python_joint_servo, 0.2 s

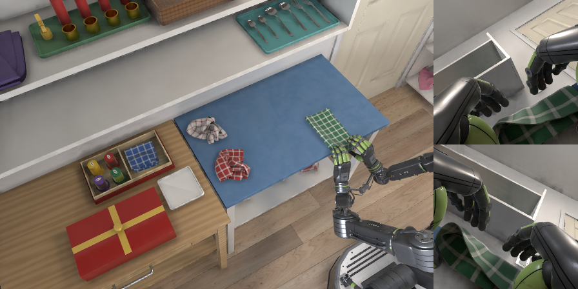R joints 48 11 -116 45 -83 -91 153, 574 -43 789, 95 31 0, -4 12 99, 69, tips 15 5 124, 21 88 125, 4 89 125, -12 89 121, -27 90 109. L joints 45 13 -106 52 -88 -88 145, 566 34 795, 97 -25 -1, 3 13 -99, 68, tips 15 -5 124, 21 -88 125, 4 -88 125, -12 -88 121, -27 -91 109. Torso joints 376. Base. Camera 56 880 2206, 49 -23 -84, -48 -88 -4
right.servo_j([0.837, 0.189, -2.019, 0.793, -1.448, -1.585, 2.677])
right.gripper.move(0.069)
right.move_thumb(0.015, 0.005, 0.124)
right.move_index(0.021, 0.088, 0.125)
right.move_middle(0.004, 0.089, 0.125)
right.move_ring(-0.012, 0.089, 0.121)
right.move_little(-0.027, 0.090, 0.109)
left.servo_j([0.783, 0.223, -1.856, 0.901, -1.542, -1.529, 2.538])
left.gripper.move(0.068)
left.move_thumb(0.015, -0.005, 0.124)
left.move_index(0.021, -0.088, 0.125)
left.move_middle(0.004, -0.088, 0.125)
left.move_ring(-0.012, -0.088, 0.121)
left.move_little(-0.027, -0.091, 0.109)
torso.move(0.376)
base.move(0.000, 0.000, 0.000)

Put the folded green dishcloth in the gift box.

right.servo_j([0.851, 0.210, -2.018, 0.845, -1.450, -1.584, 2.649])
right.move_index(0.021, 0.089, 0.125)
right.move_middle(0.004, 0.089, 0.126)
right.move_little(-0.027, 0.091, 0.109)
left.servo_j([0.791, 0.237, -1.854, 0.936, -1.542, -1.526, 2.520])
left.move_middle(0.004, -0.088, 0.126)
